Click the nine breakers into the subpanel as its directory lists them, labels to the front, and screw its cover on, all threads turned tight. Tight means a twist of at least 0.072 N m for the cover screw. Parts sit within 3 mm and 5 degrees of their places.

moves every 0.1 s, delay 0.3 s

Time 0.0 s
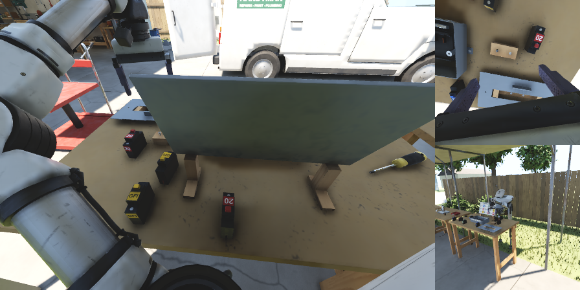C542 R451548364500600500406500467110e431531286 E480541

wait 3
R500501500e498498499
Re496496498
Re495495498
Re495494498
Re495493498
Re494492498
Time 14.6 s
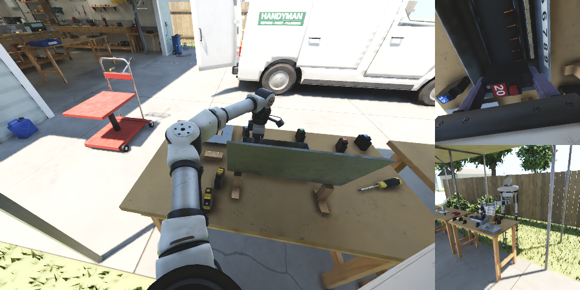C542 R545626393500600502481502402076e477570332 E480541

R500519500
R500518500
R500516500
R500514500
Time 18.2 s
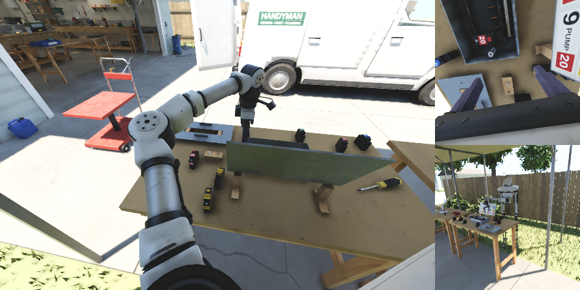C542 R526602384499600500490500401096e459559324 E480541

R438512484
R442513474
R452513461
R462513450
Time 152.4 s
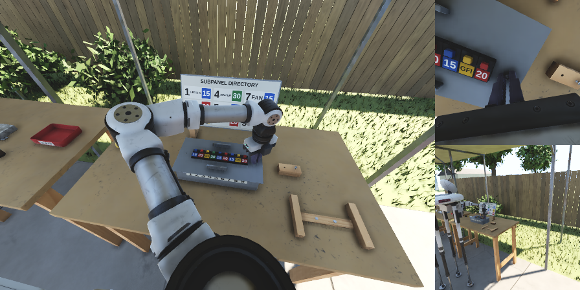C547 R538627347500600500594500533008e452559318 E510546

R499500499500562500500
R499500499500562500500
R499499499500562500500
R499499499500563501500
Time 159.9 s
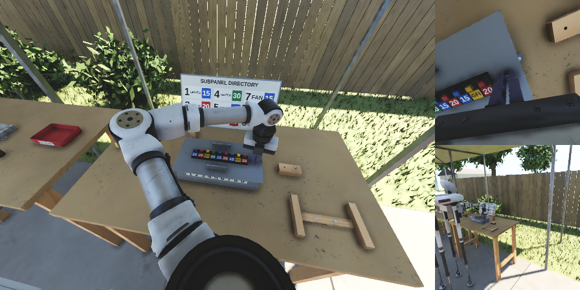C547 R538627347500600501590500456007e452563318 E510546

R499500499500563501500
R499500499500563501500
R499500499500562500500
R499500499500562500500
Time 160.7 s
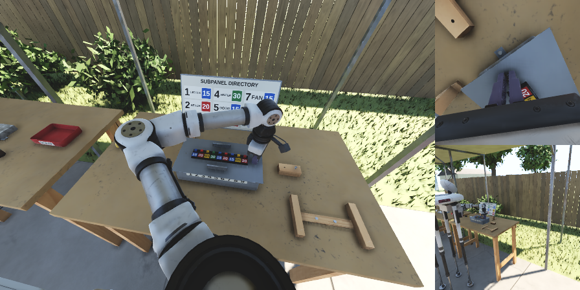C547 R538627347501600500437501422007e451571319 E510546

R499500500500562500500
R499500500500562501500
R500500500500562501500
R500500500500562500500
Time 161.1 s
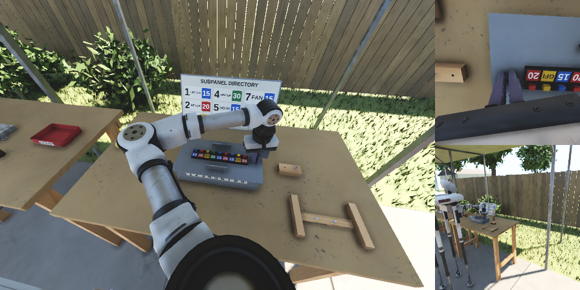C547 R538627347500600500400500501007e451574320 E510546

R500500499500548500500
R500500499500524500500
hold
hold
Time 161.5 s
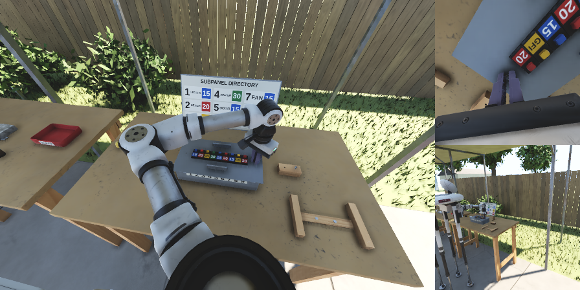C547 R538627347500600500439500579007e451575320 E510546

R500500499500500500510
R500500499500500500508
hold
hold
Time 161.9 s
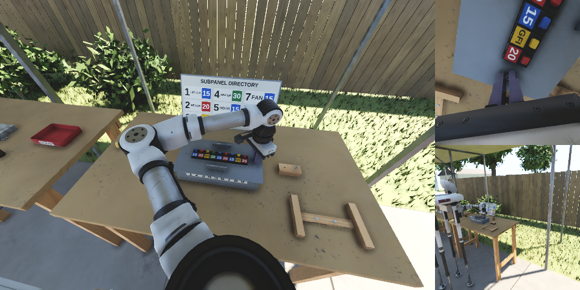C547 R538627347500600500457500590007e451576320 E510546

R500500501500495500500
R500500501500475500500e500501500
R500500500500452500500
R500499500500441500500
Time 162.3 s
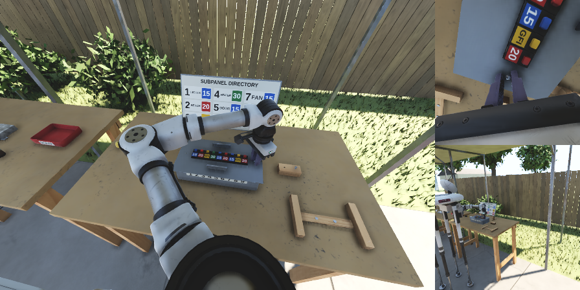C547 R538628347500600500457500590015e451576320 E510546

R500499500500439500500
R500500500500438500500e500496500
R500500500500438500500
R500501500500438500500
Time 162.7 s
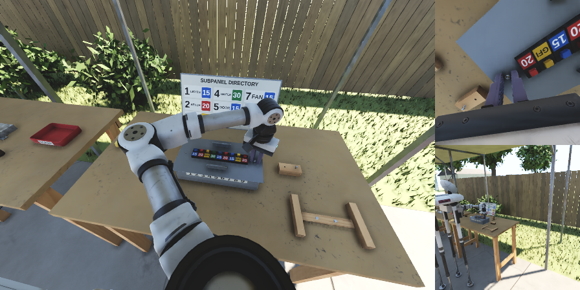C547 R538626347500600500410500543015e451574320 E510546

R500501500500438499500
R500500500500439499500
R500499500500439500500
R500499500500438500500e501496500
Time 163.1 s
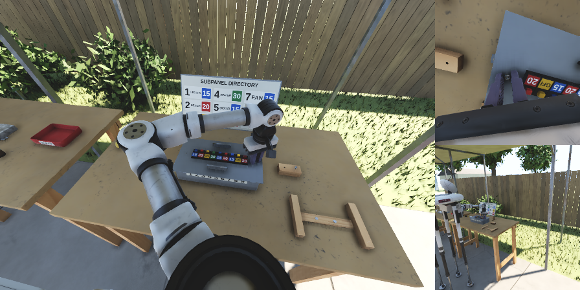C547 R538628347499600500410500456015e452572320 E510546

R500500500500438500500
R500500500500438500500
R500500500500439500500
R500500500500439500500
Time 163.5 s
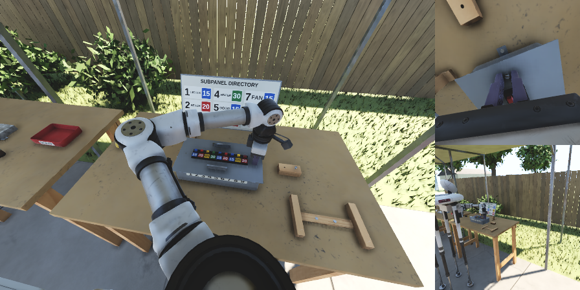C547 R538627347500600500479500402015e451570319 E510546

R500500500500438499500
R500500500500438500500
R500500499500438500500
R500500500500439500500
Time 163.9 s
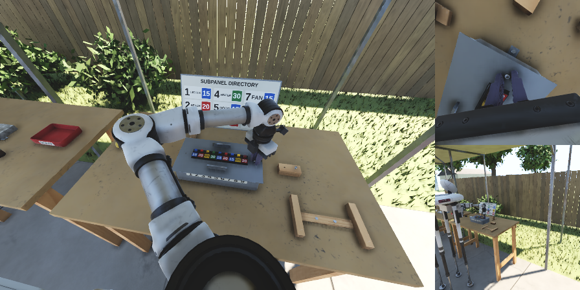C547 R538627347500600500563500422015e452567319 E510546

R500500500500439500500e499492498
R500500500500438500500
R500500500500438500500
R500500500500438500500
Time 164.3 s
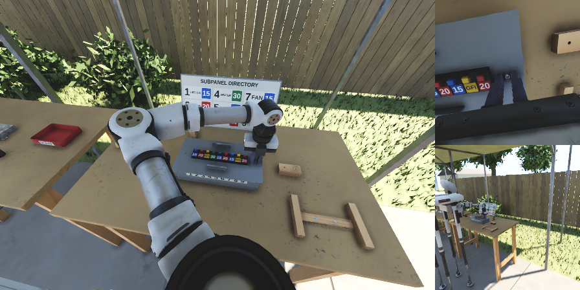C547 R538627347500600500600500501015e452562318 E510546

R500500500500439500500
R500500500500439500500e502489498
R500500500500442500500
R500500500500463500500
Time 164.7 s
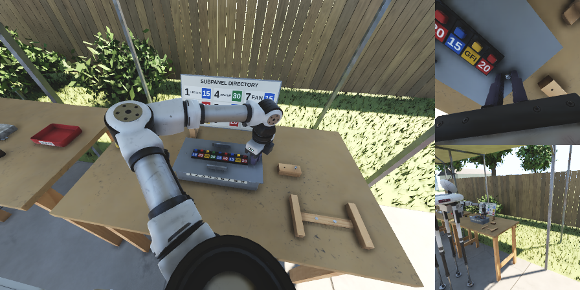C547 R538627347500600500561500579015e453557318 E510546

R500500500500486500500
R500500500
hold
R500500500500500500485
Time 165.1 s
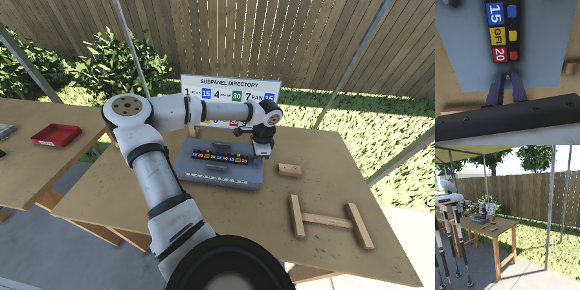C547 R538627347500600500500500600015e454553317 E510546

hold
hold
hold
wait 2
R500500499499505500500
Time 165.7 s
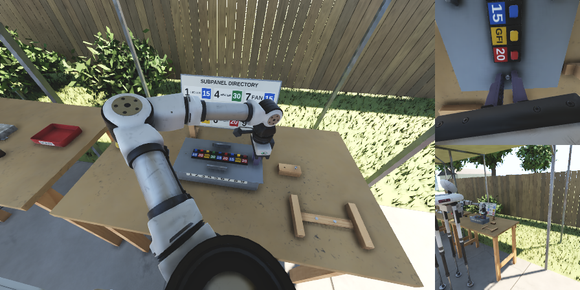C547 R538627347500600500499500600011e454553317 E510546

R500500499499525500500
R500500499500547500500
R500500499500559500500
R500500499500562500500
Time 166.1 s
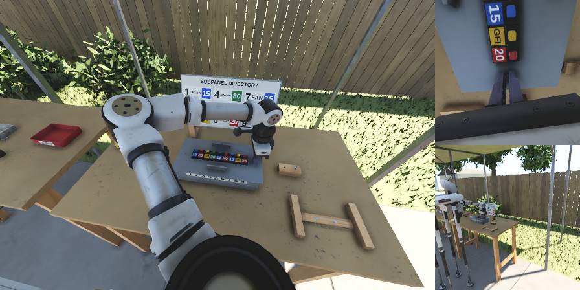C547 R538627347500600500506500600007e454553317 E510546

R500500499500563500500
R500500499500563500500e496516502
R500500499500562500500
R500500499500562500500
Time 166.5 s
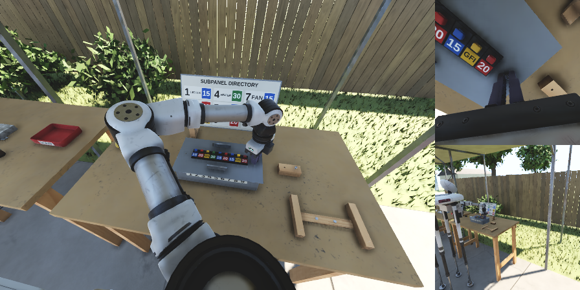C547 R538627347500600500578500562007e453557318 E510546

R500500499500562500500
R499500499500562500500
R499499499500563500500
R499499499500563501500
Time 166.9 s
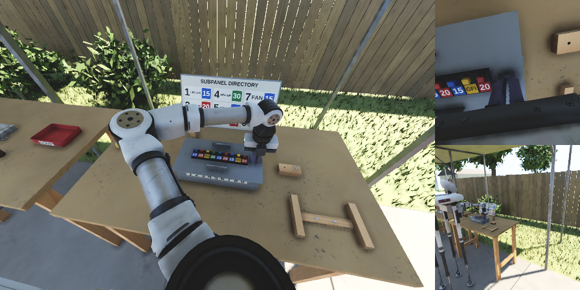C547 R538628347500600501597500478007e452563318 E510546

R499499499500562501500e500512502
R499499499500562501500
R499499499500562500500
R499499499500562501500
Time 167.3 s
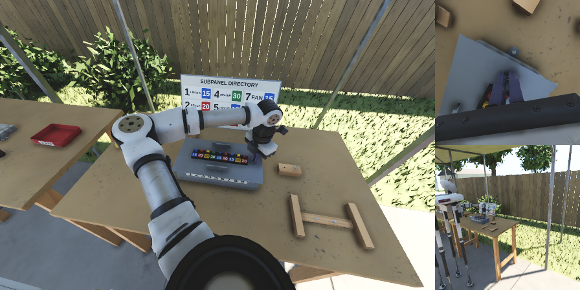C547 R538628347500600501543500410007e451566319 E510546

R499499499500562501500
R499499499500563501500
R499499499500563500500
R499499499500562500500
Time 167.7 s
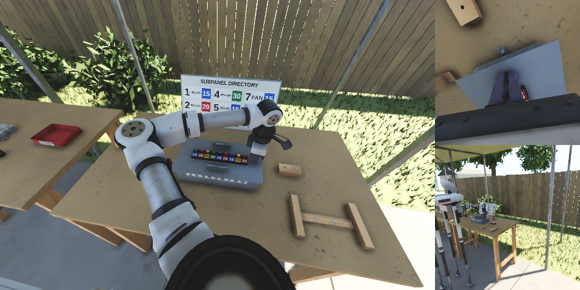C547 R538628347500600500456500410007e451570319 E510546

R499499500500562501500e500509501
R499499500500563501500
R499499500500563500500
R500500500500562500500
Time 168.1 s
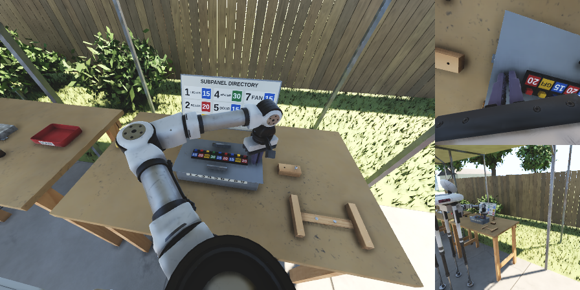C547 R538628347500600500402501478008e451573319 E510546

R500500500500561500500
R500500500500558500500
R500500500500537500500
R500500500500514500500
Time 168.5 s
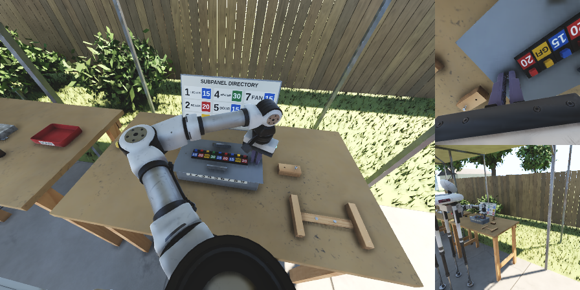C547 R538628347500600500423500563007e451576320 E510546

hold
hold
R500500500500500500515
hold
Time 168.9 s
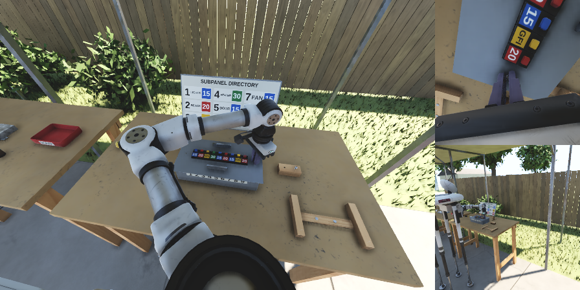C547 R538628347500600500457500590007e451576320 E510546

hold
hold
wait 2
R501498500500497500500
R505489500500482500500
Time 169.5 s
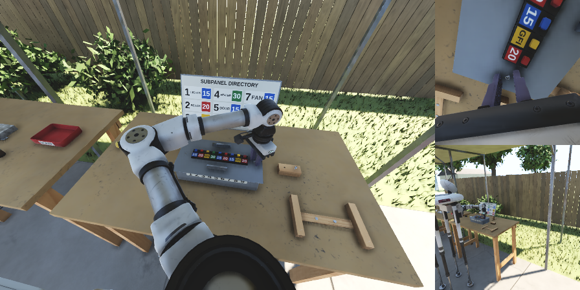C547 R538628347500600500457500590022e451576320 E510546

R511481500500465500500
R518485500500454500500
R523494500500449500500
R524499500500447500500e520494511
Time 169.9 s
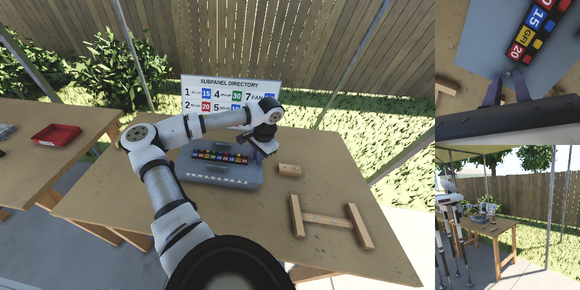C547 R539625347500600500442500581022e452575320 E510546

R522500500500447500500e520495510
R521501500500447500500
R520501500500447500500
R520500500500447500500
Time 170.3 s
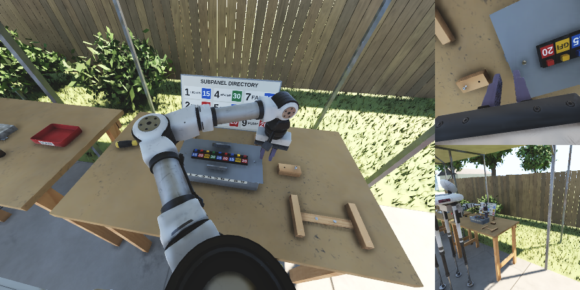C547 R548622347500600500402500521022e459570324 E510546

R519501500500447500500
R519501500500447500500
R519500501500447500500
R519500500500447500500
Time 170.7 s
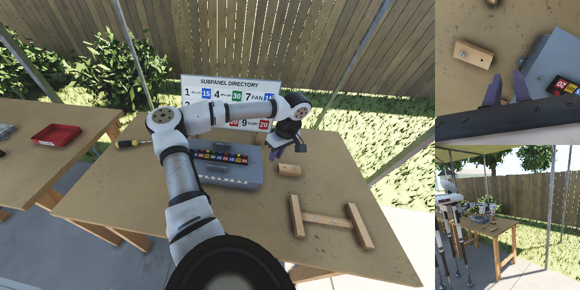C547 R557622347500600500415500447022e467567328 E510546

R519501500500448500500
R520501500501448500500
R521501500501447500500
R521501500500447500500e520496504
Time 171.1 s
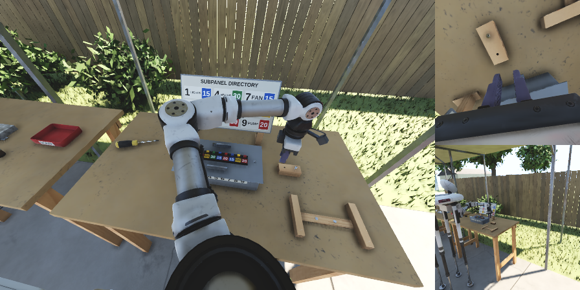C547 R565622347499600499477499403022e475563330 E510546

R522502501500448499500
R523506501500448500500
R523511500500449500500
R517518500501458500500
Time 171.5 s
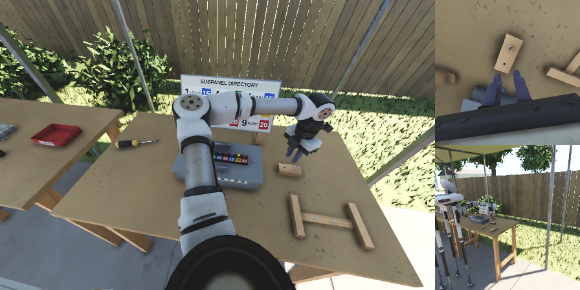C547 R574623347499600500551500414022e484560332 E510546

R509521500501470500500
R504514500500484500500
hold
hold
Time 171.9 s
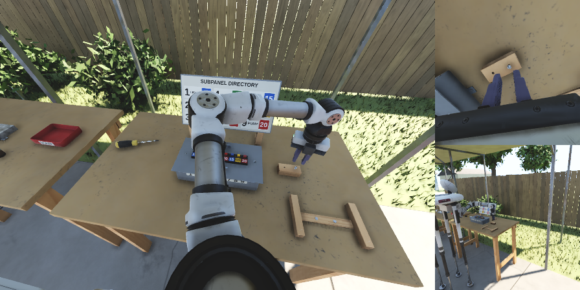C547 R582629347499600500593501463022e493559333 E510546

hold
R500508500
R500515499
R501516499
R500513500
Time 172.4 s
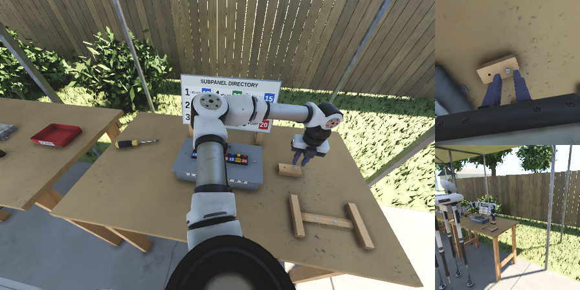C547 R583631347499600500596500471022e494561333 E510546

R500507500
hold
hold
R500500500500500500478
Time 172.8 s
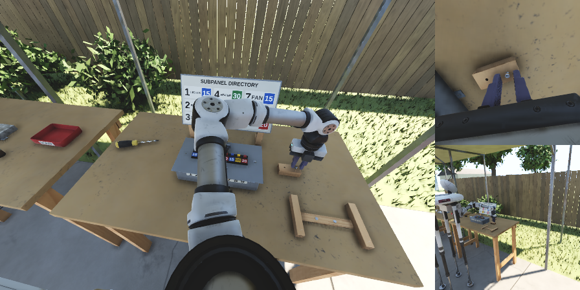C547 R583637347499600500596500471022e494563334 E510546

hold
hold
hold
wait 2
R500499500
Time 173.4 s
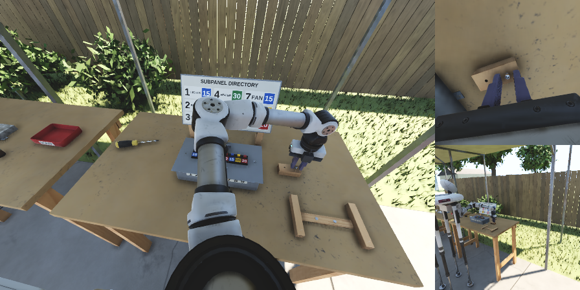C547 R583637347499600500596500471017e494564334 E510546

R500494500
R500487500
R500479500
R499472500
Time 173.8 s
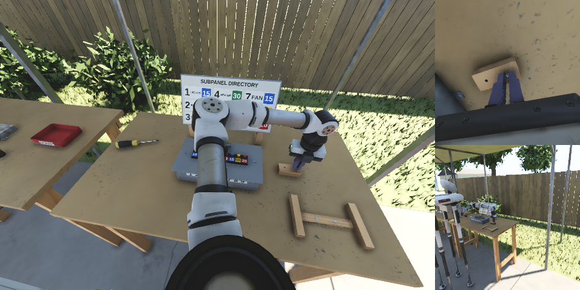C547 R583637347499600500596500471008e494564334 E510546

R497463500
R491458501
R473465503
R454478504500500500500
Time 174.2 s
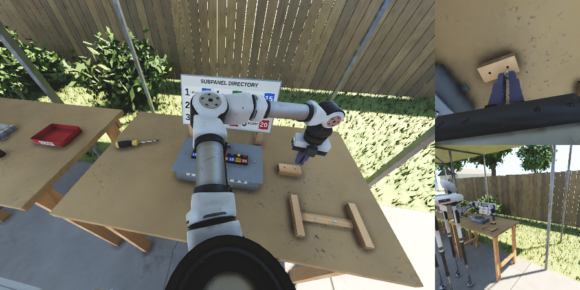C547 R582627347500600500596500471008e494560333 E510546

R443490506500499500500
R439497506500498500500
R438500506499494500500e446502479
R437501506499489500500e447503475
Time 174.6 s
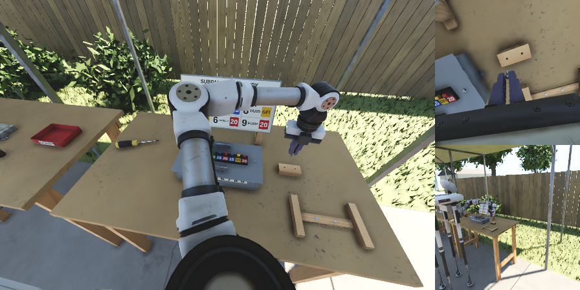C547 R569614348500600500596500471008e483552329 E510546

R437501506500486500500e451502472
R438500506500484501500
R438500506500483501500
R438500506500483500500
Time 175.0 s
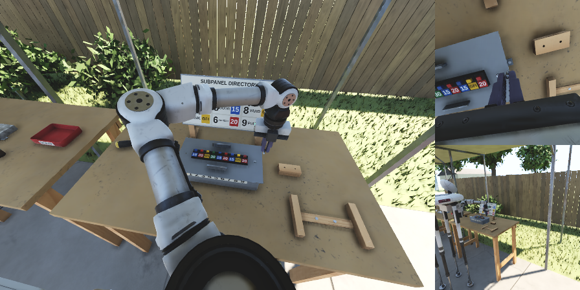C547 R542614351501600500598499483008e460552320 E510546

R438500506500483500500
R438500506500483500500
R437500506500485501500
R437500506500489501500
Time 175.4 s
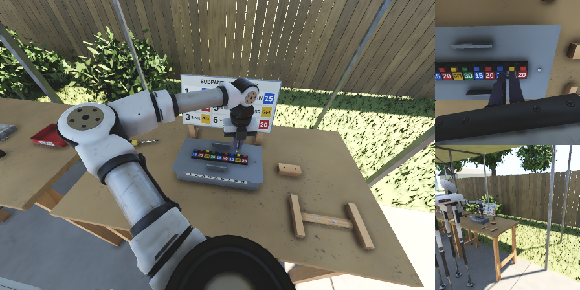C547 R516614354501600500600499507008e441552306 E510546

R438500506500493500500
R439501506
R443506506
R452513505
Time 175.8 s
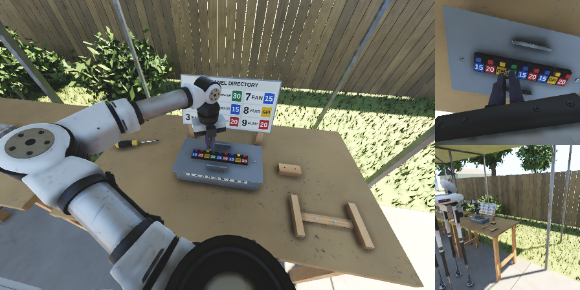C547 R489614357500600500596500526008e429552291 E510546

R471518503500500501500
R489520501
R498513500
hold
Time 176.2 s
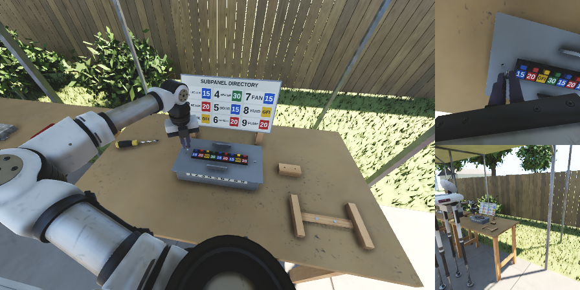C547 R467618359501600500596499528008e422556281 E510546

R500500500
hold
hold
R502500502
R502501503
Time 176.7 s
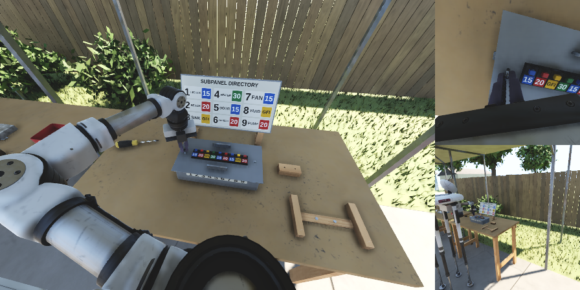C547 R466622359500600500596500528008e421558280 E510546

R502502502
R500503501
R500504500
R500504500
hold
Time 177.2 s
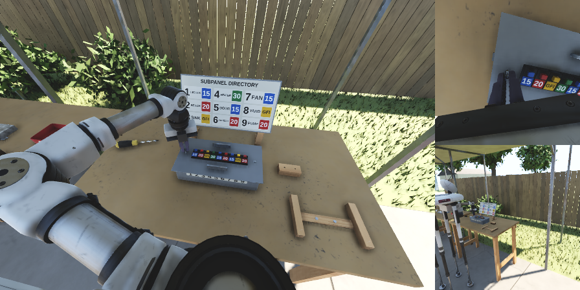C547 R467623360500600500596500528008e422558281 E510546

hold
hold
R500502500500485500500
R500504500500469500500e500500500
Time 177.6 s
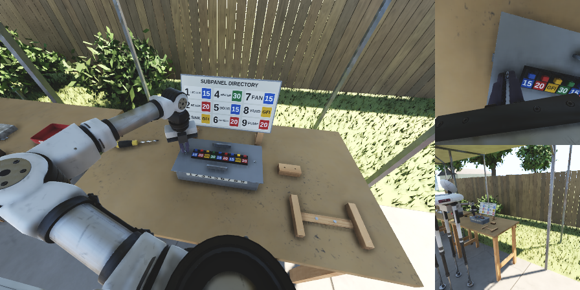C547 R467624360500600500596500528008e422559281 E510546

R500504500500463500500
R500504501500465500500
R500505501500478500500
R500505500500496500500
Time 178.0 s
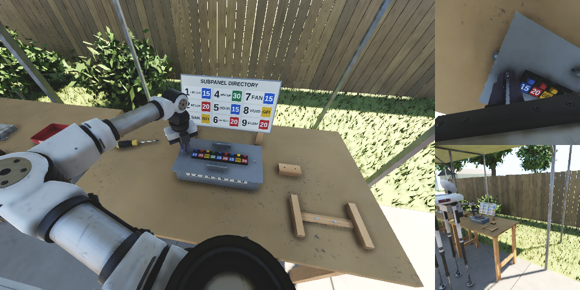C547 R467625360500600500584500554008e422559281 E510546

R500504500500523500500
R500502500500546500500
R501502500500558500500
R501502500500561500500
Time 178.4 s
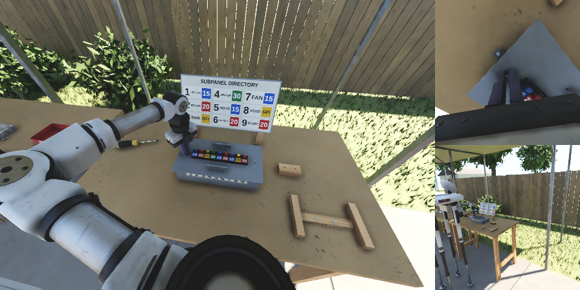C547 R467627360500600500572500570008e422558282 E510546

R501502500500562499500
R501502500500562499500
R501502500500561500500
R501502499500561500500
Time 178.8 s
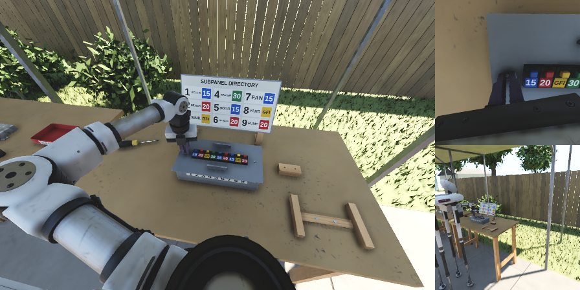C547 R467627360499600500600501496008e421561282 E510546

R501502499500561500500
R501502499500562500500
R501502499499562500500
R501502499499561500500
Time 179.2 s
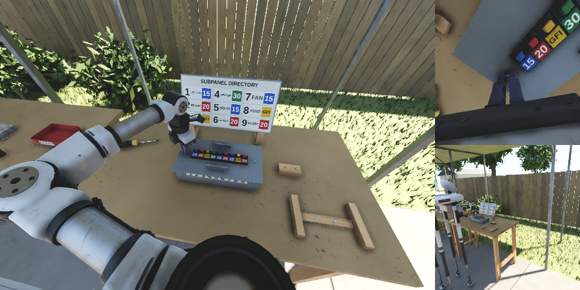C547 R466627360500600501561501420008e421565281 E510546

R501502499499561500500
R500502499500562500500e499513501
R500502499500562500500
R500502499499561500500
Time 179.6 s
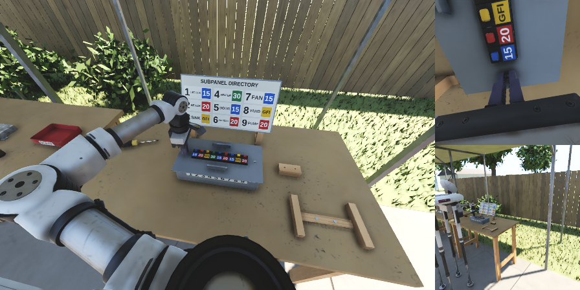C547 R466627360500600501478500403008e420568282 E510546

R500502499499561500500
R500502499499561500500
R500502499500561500500
R500502499500557500500
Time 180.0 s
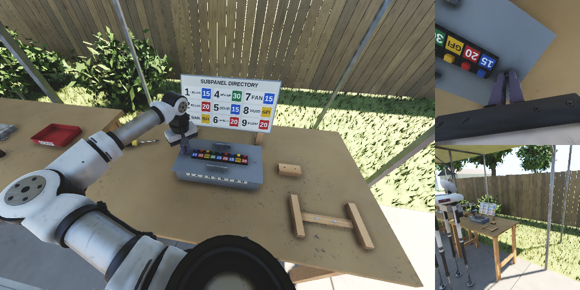C547 R466627360500600500411500455008e420572282 E510546

R499502499500537500500
R499502499499515500500
hold
hold
